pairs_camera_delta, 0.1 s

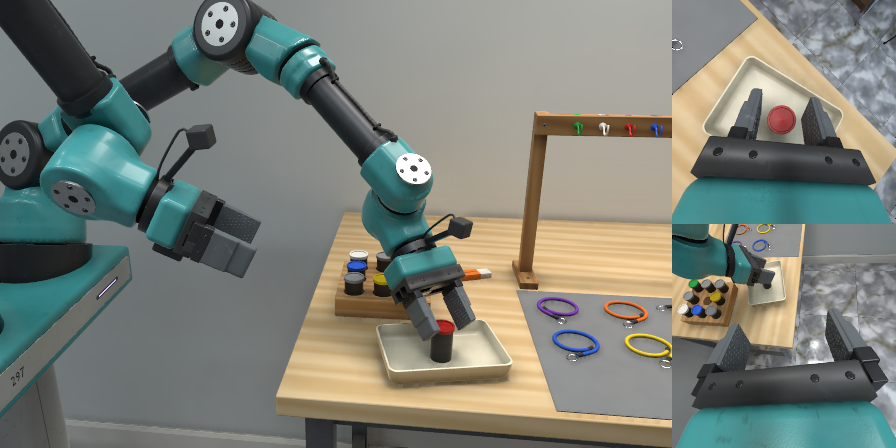R -109 23 710, 89 42 20, 8 29 -95, 94. L 152 137 830, 36 85 -39, -88 17 -44, 51. Camera 476, -1 -94 -34

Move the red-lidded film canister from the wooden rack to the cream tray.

L: position x=+0 y=-2 z=-1 grip=+7
